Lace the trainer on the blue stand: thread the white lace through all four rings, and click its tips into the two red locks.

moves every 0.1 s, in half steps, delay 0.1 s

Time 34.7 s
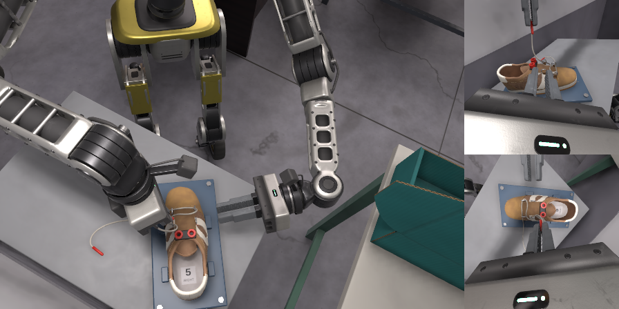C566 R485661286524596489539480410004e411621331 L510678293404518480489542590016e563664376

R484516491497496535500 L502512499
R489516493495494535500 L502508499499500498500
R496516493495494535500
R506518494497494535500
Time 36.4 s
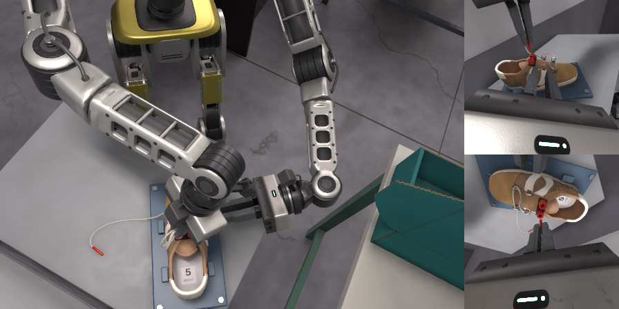C566 R491671283471594482552500415004e447618333 L510680293404520480490543590016e563664376

R500526500
R500518500
R500516500
R500518500
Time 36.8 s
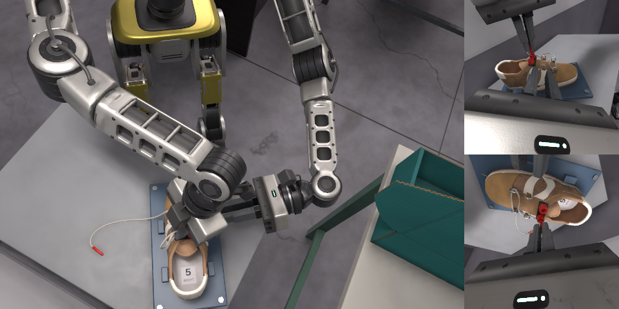C566 R490675283469593481552500415004e448620334 L510680293404520480490543590016e563664376

R500522500
R500524500 L499502498
hold
hold
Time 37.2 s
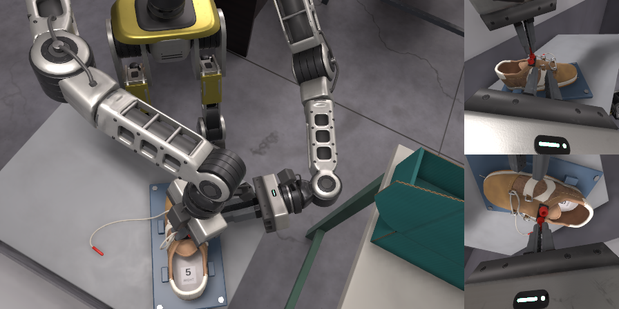C566 R490677283469593480552500415005e448621334 L510680293404520480490543590016e563664376

hold
R500506500
R500500500
R500498500
hold
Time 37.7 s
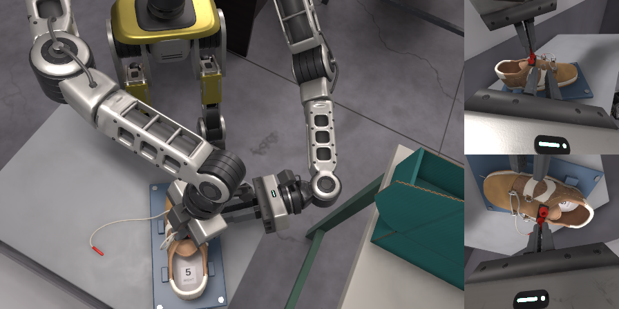C566 R490677283469593481552500415004e448621334 L510680293404520480490543590016e563664376

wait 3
R501496502
hold
hold
R500496500500500500510
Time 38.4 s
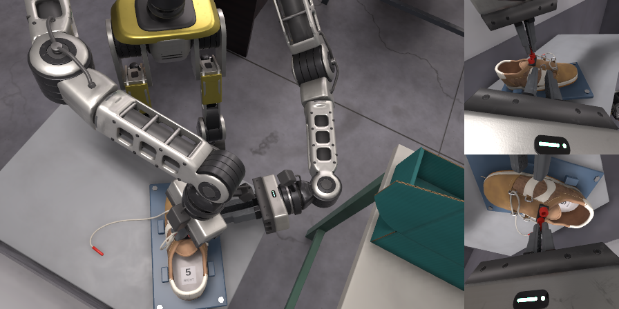C566 R490677283469593481552500415004e447621334 L510680293404520480490543590016e563664376

R500496500500500500508
R501498502
hold
R494480502500502500500
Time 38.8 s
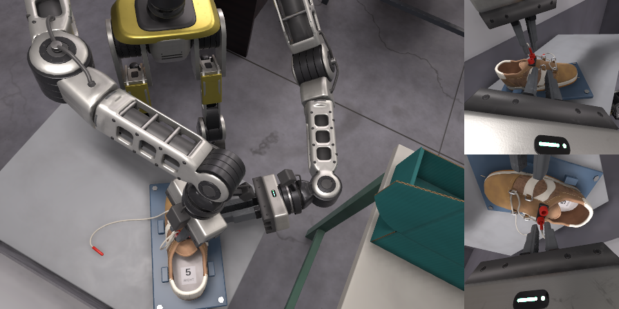C566 R490676283469593481552500415012e447621334 L510680293404520480490543590016e563664376

R489440506501506497500
R477430512501516496500
R461458522501526491503
R450488527503534490504
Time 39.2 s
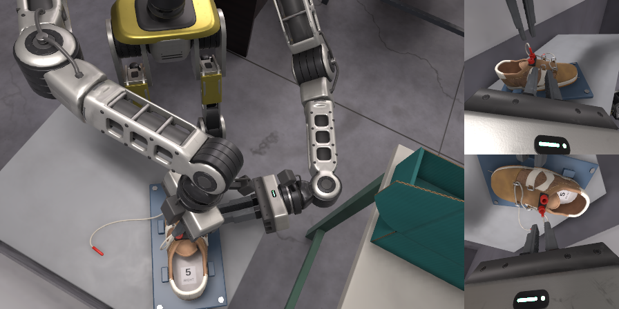C566 R488667284470594483547499412012e444616333 L510680293404520480490543590016e563664376

R444500529504536488500
R446504529504536488500
R448504526502536489500
R449508524503536490500
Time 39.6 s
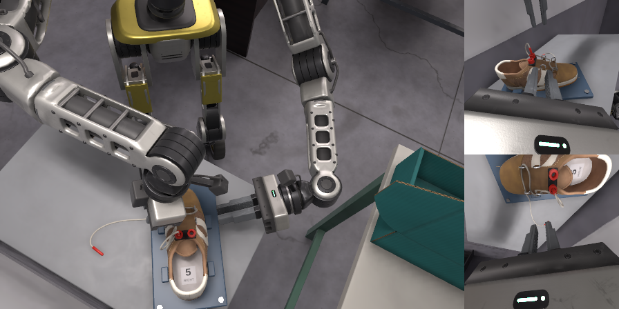C566 R475666291476597493520498402016e424616330 L510680293404520480490543590016e563664376

R450512519503536490503
R449520511502536489500
R451528504501536489500
R452538495501534489500
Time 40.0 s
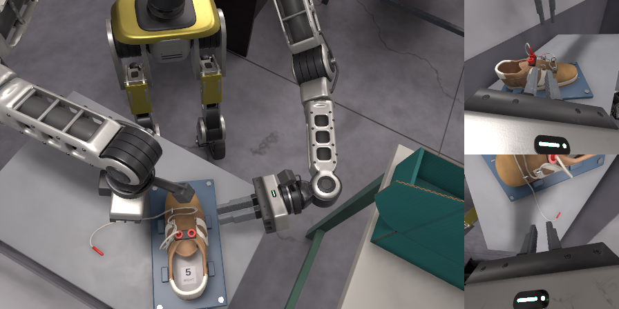C566 R464669294483599500493498400019e410620331 L510680293404520480490543590016e563664376

R452550484499534490500
R453562474496536489500
R454570465496536489500
R458570464497534491503
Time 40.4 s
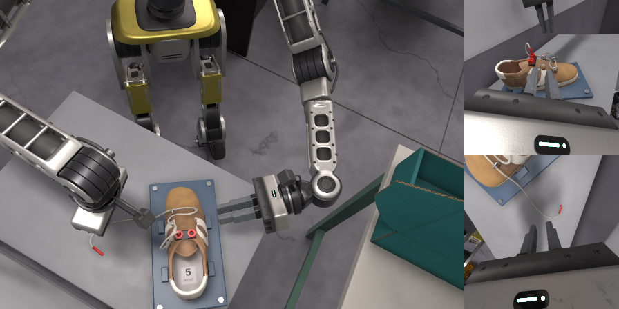C566 R454681290491600502467499405019e401627333 L510680293404520480490543590016e563664376

R461566467497530491500
R467556471497526491500
R473544475496520493500
R482530483497514497500
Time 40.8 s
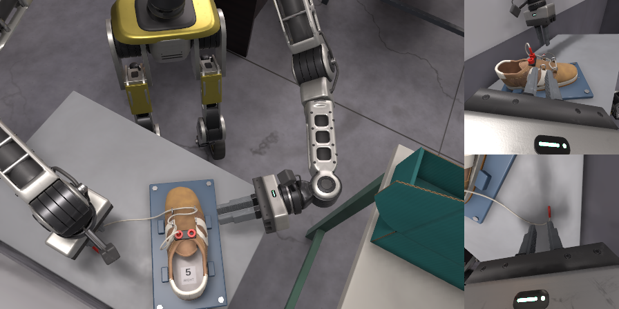C566 R447693284498600501450500414022e399631335 L510680293404520480490543590016e563664376

R490518491499510498500
R496510493
hold
R498502501
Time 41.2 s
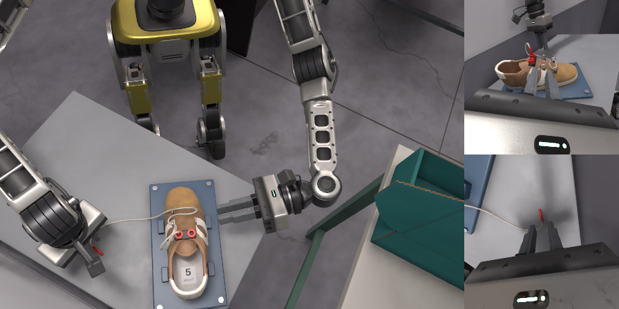C566 R445697281500600500443500418022e398634335 L510680293404520480490543590016e563664376

hold
hold
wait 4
R500502500
hold
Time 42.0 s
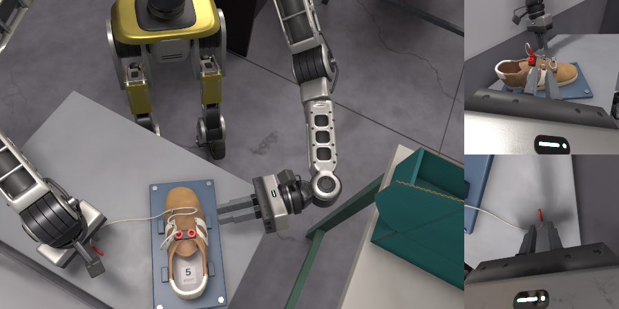C566 R444698281500600500443500418022e398634336 L510680293404520480490543590016e563664376

R500500500500502500500
hold
R502502499500500500494
R500518500
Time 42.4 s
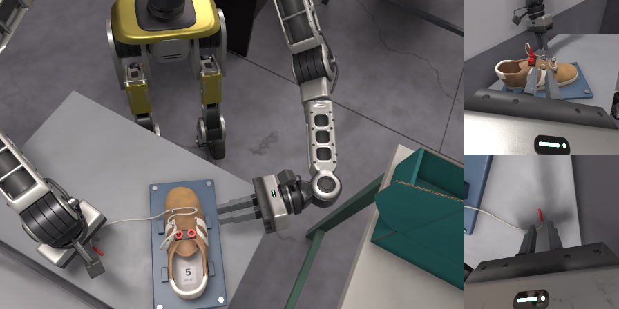C566 R444698281500600500442500418022e398634336 L510680293404520480490543590016e563664376

R500534500
R498534501
R500524500
R500516500
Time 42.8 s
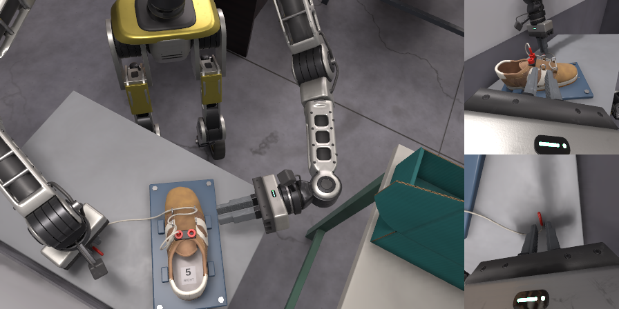C566 R444704281500600500443500418016e399637336 L510680293404520480490543590016e563664376

R500510500
hold
R500502500
R500502500500500500484
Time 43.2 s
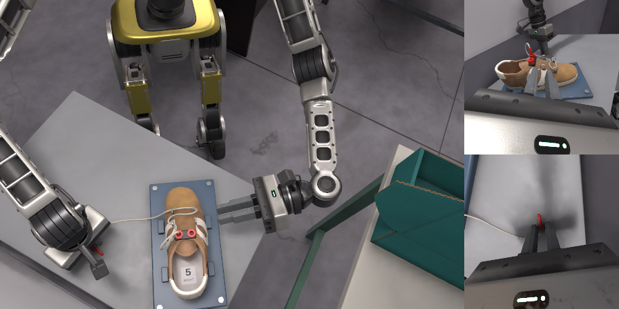C566 R444705281500600500443500418016e399637336 L510680293404520480490543590016e563664376

hold
R500502500
hold
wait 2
R506460504497494503500 L497500499
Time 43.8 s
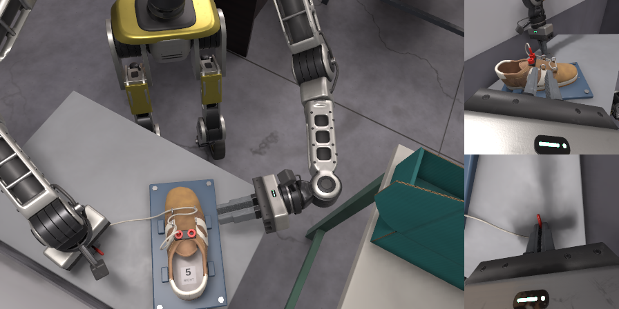C566 R444705281500600500443500418004e400637336 L510680293404520480490543590016e563664376

R515418508494488506500 L496500499
R529402516491480510500
R542414524490476514500 L496500501
R553434531488474515500e516462490 L496500499
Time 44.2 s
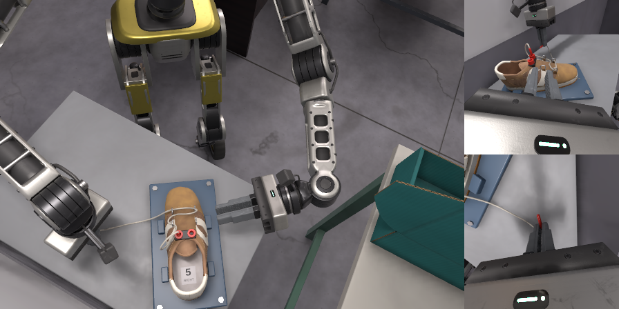C566 R449690284495600494452492413004e398631335 L509680293404520480490543590016e563664376

R560452534486472515500e524468490 L496500499
R563466536486470513500e533474487 L496500499
R565474537486470513500e538480487
R565480535486470513500e540486488 L498502501
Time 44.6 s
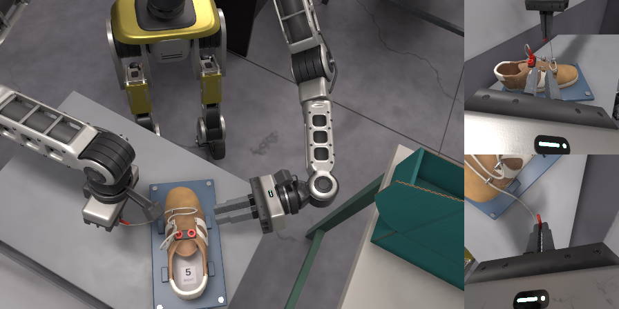C566 R461680291487597482473479406004e403624333 L508680293404520480490543590016e562664376

R568482532485470511500
R574496519484472510500
R579506503484474508500 L499500498
R576514489485478507500
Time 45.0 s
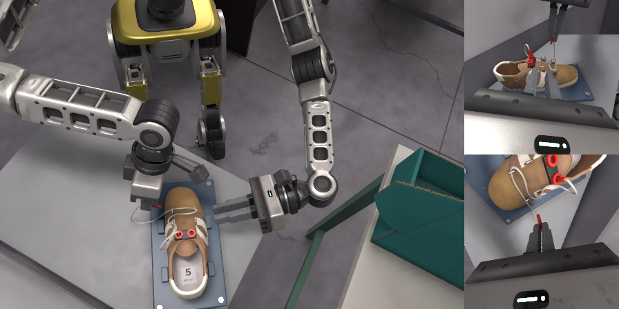C566 R477677297484593467496466406004e413622330 L508680293404520480490543590016e563665376

R566518482489482506500
R547522478491486503500
R531522479494490500500
R516516484496494499500
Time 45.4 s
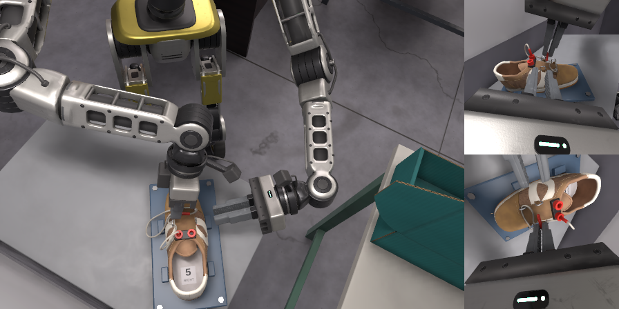C566 R489682293485590458508459409004e426623330 L508680293404520480490543590016e562665376

R507510489
R501506496
R499504498
hold
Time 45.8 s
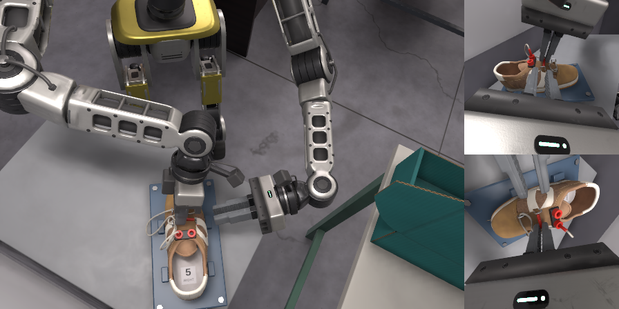C566 R491684291486589457510458410004e428624330 L508680293404520480490543590016e562665376

hold
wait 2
R508502499501496496500 L483508499
R515502501501494491500 L470516498
R517504501501494489500 L467516496
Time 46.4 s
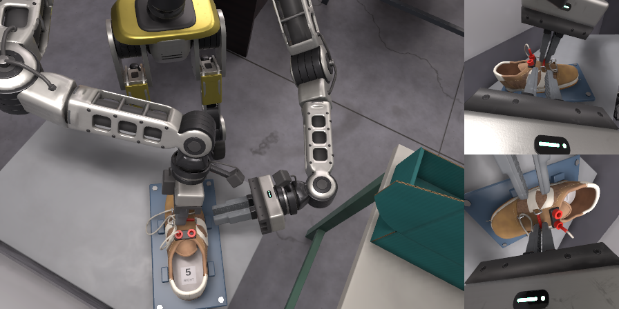C566 R492684291489589457511458410004e428625330 L505681293404520480490543590016e560666375

R519504500502494487500 L476510498
R515502499501496489500 L483504499
R510502499499496492500 L489502499
R506502500501498496500
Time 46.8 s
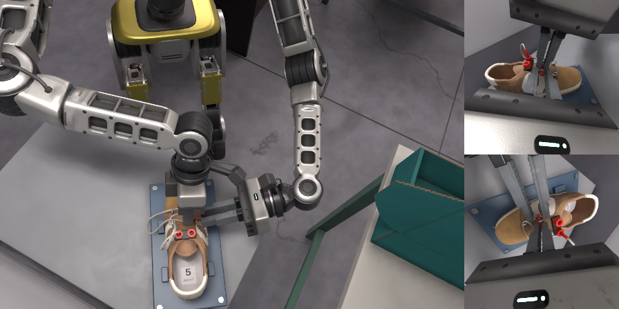C566 R495685291497590457510458410004e427626330 L501683292404520480490543590016e558667375

hold
hold
L500500500500498500484
hold
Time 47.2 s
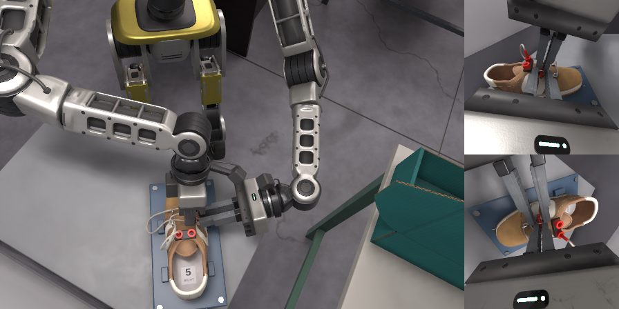C566 R496685291499590457510458410004e426626330 L500683292404520480490543590016e558667375

L500500500500500500500
hold
hold
hold
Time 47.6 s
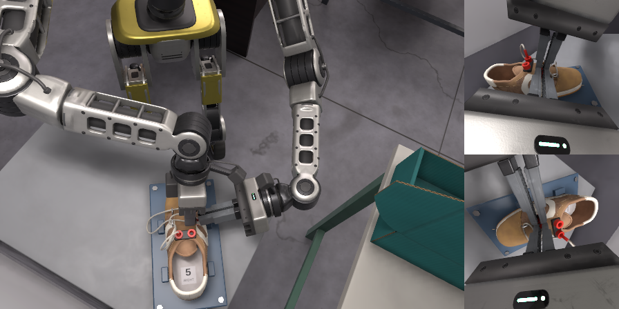C566 R496685291499590457510458410004e426626330 L500683292404520479490543590005e558667375

R500500500500500500511
hold
hold
hold
R497484505499498498500 L513500500
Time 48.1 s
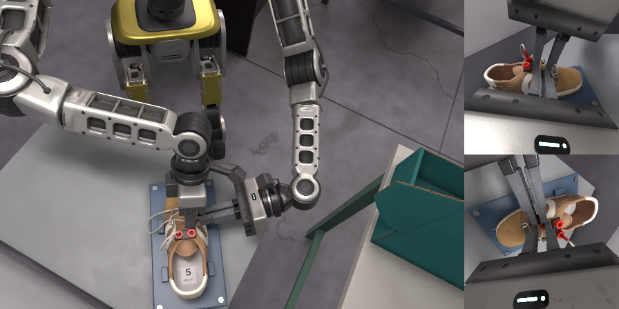C566 R496685291499590457510458410015e426626330 L500683292404520479489543590005e558667375

R492458515502496493500 L535502503
R495446516503494484500 L541488507
R503450508506490475500 L530464515501502504500
R508458499508488468500 L515434512503504509500e520484504
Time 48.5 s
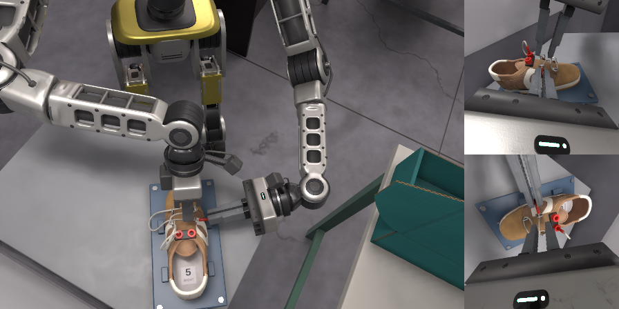C566 R495678293505591458510458410015e421624330 L506682293404520479489543590005e561667376

R509462497507486466500 L507410502506508519500e506472487
R510464499507486466500 L503402495508510525500e495470474
R510464499510486467500 L502412493508510525500
R509462497510486467500 L502424493507508521500
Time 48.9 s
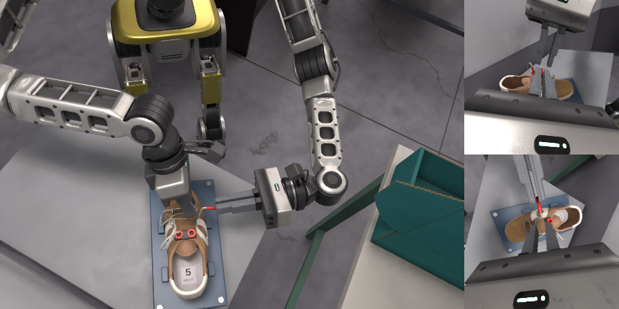C566 R497669293531589465509461408015e410624331 L508665294402509485489538592005e563662374

R510460499507486466500 L500440494506506517500
R510460499507488466500 L501456496504504513500
R510460499507488466500 L499472498503502509500
R509460497507486466503 L501484497
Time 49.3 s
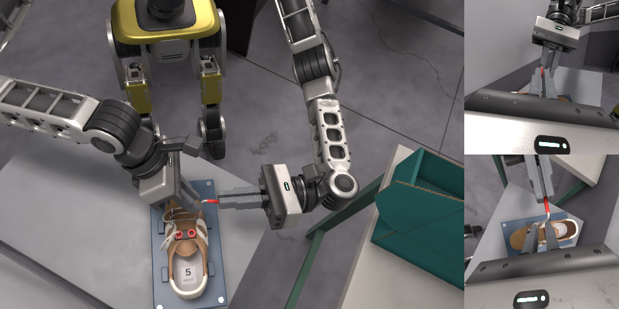C566 R499661293555580475509465407015e402627333 L508652293401497490489532594005e561658370

R508460497507486466500
R508462499508488468500 L500500500500502500500
R506466498506490473500
R504474499504492480500
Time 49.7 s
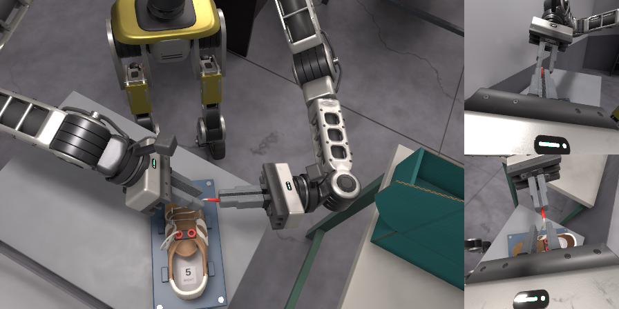C566 R501651292576563487510468406018e398633335 L508650292401495491489531594005e560657369

R504484501504494486500
R503492501502496493500
R502496499501498496500
hold
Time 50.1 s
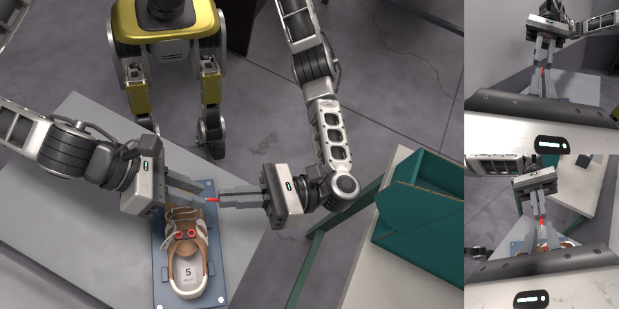C566 R501648292582557491511469406018e398634336 L508650292401495491489531594005e560657369

hold
hold
hold
R513508500500502506497
R523516499499504511500
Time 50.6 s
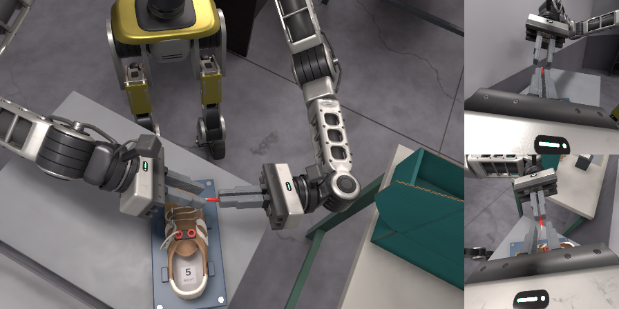C566 R502648292582556491511469406018e398635336 L508650292401495491489531594005e561657369

R523516499
R512510498
R504504499
hold
